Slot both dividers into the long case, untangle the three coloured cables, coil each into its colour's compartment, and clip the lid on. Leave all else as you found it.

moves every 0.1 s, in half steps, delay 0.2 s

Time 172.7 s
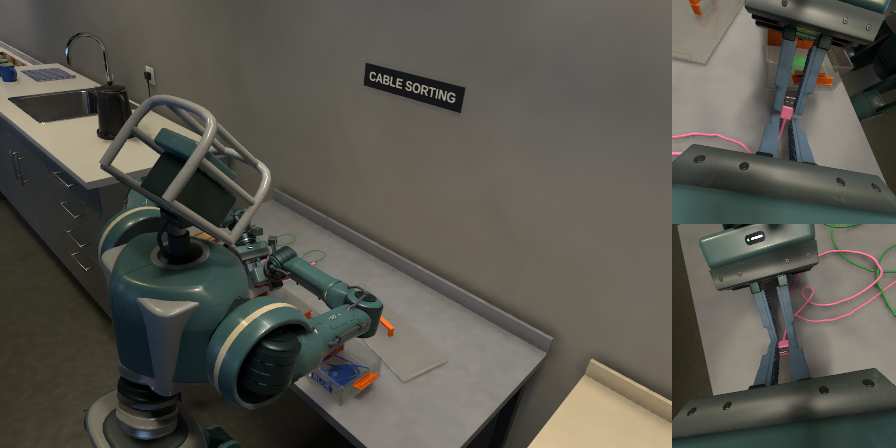C528 R461717550467576556586500551014e526668461 L459720553540562432413501450014e380651556

L500500500500500500510
L500500500500500500506
hold
hold
R502498499
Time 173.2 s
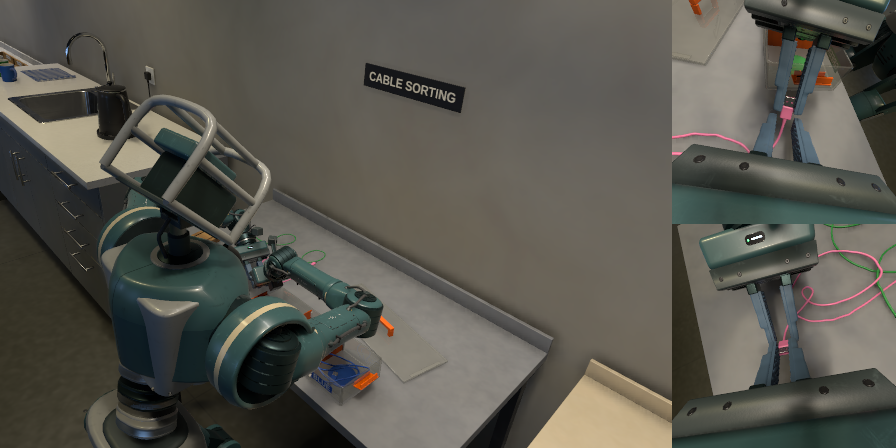C528 R461717550467576556586500551014e526668461 L459720553540562432413501450020e380651556

R505492493
R505486491
R507484489
R507486489
R507486489
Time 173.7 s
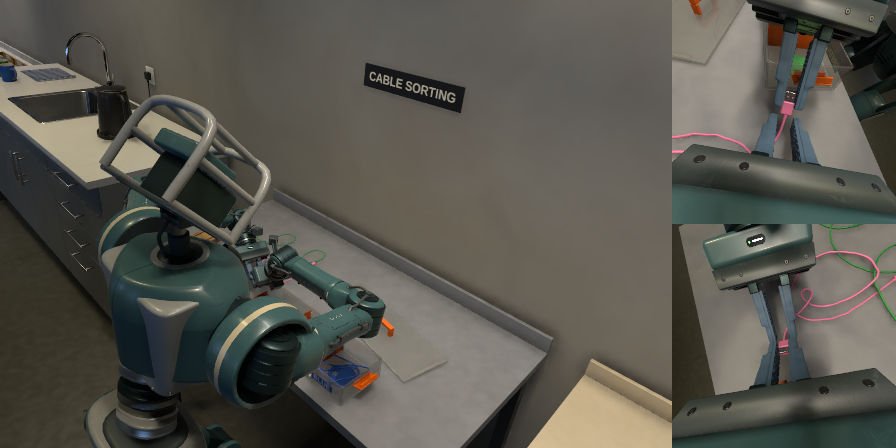C528 R461715549467576556586500550014e527667461 L459720553540562432413501450020e380651556

R508480485 L500500500500500500488
R512468477
R523452465 L499508498503500503500
R534434453504500502500e552464462 L500524497511500507500e507494505
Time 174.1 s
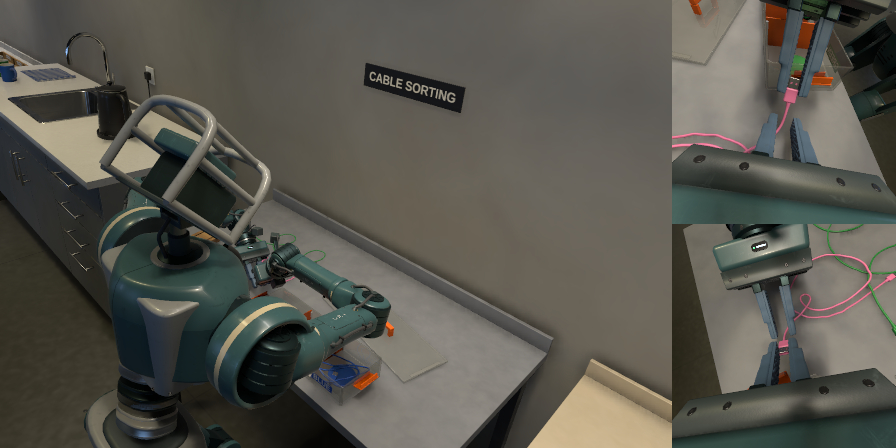C528 R463712546467576556586500550014e530666459 L459720553540562432413501450016e380651556

R543426446507500505500 L502532499520498512500
R552422444509498508500 L503526497527494517500
R556426445512498508500 L503516497529492520500
R562426446515498508500 L502508499531490521500
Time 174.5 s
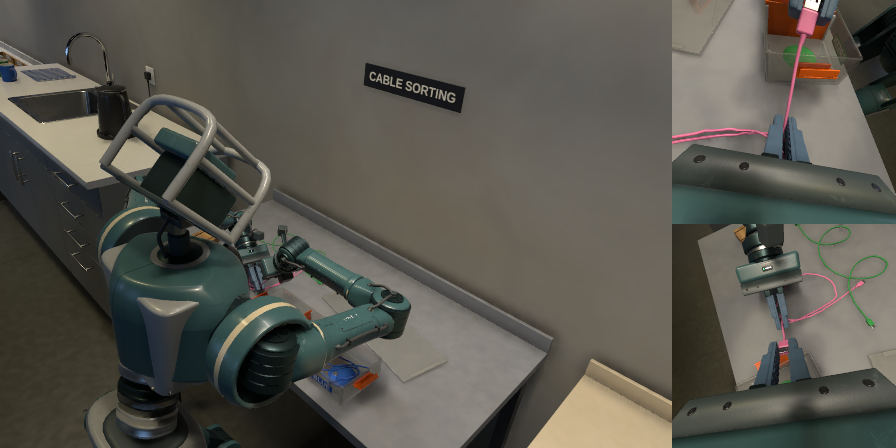C528 R470699537466574558587500550014e540659451 L459724552537569437414500450006e381650557

R564426449516498510500 L501506502531490521500
R564426449517498511500 L503504500531490521500
R566426448517500511500 L500506500531490521500
R564426446516500510500e533484399 L497506500529490522500
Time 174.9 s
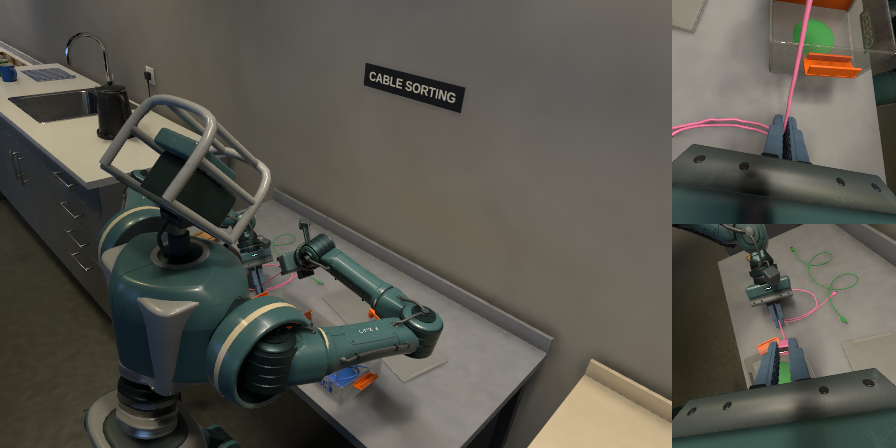C528 R482684526461566565586500551014e552656434 L460726552529585456417499444006e380646557

R562426446518498509500e524482401 L497504500523492518500
R563426445516498510500e518486399 L498500501516494510500
R561428442516500510500e509492401 L500500500509496505500
R559430440516500510500e502496402
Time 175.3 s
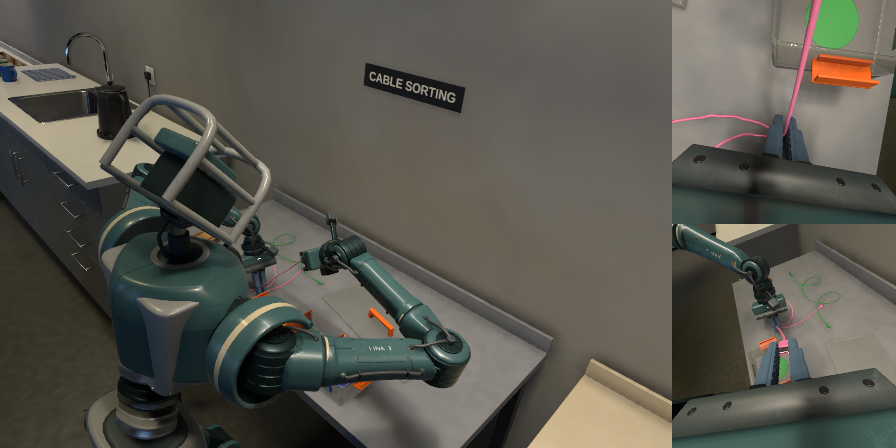C528 R496668515456554572585500552014e559653413 L460727552518595476421500439006e383641558

R559432440515500508500e496496407 Le501506502
R558432438513500510500 L498502501
R557432434513500510500
R556432433514500507500
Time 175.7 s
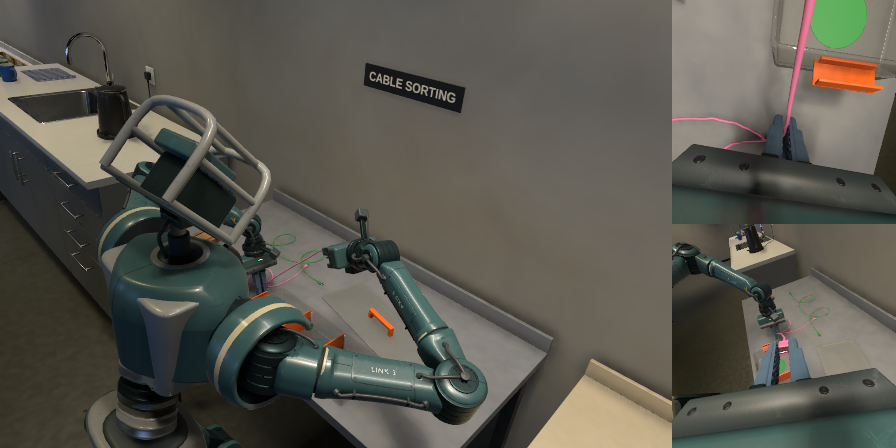C528 R509653502453543577585500552014e560652393 L460727552516597481422501437006e384641558

R556434433514500507500
R554436431512500508500
R553436430512500508500
R552436428512502508500
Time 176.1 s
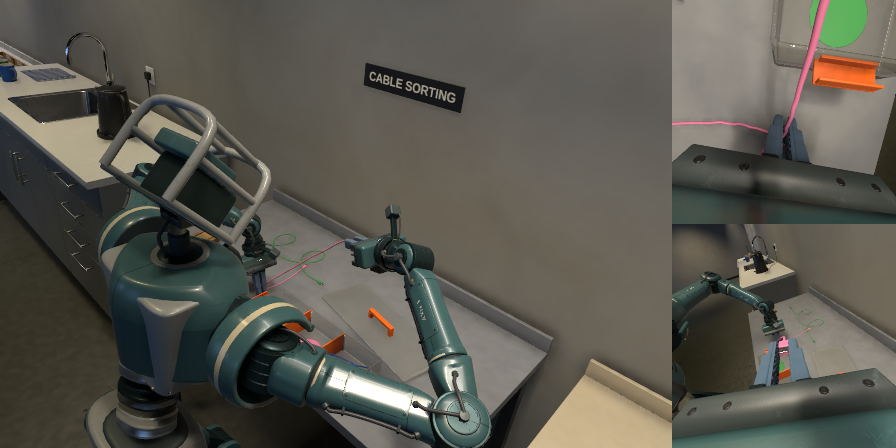C528 R520639488451532581586500551014e556651375 L460727552516597481422501437006e383642558

R551436426511502507500
R551436426511502507500
R552436428511500507500
R552438428512500508500
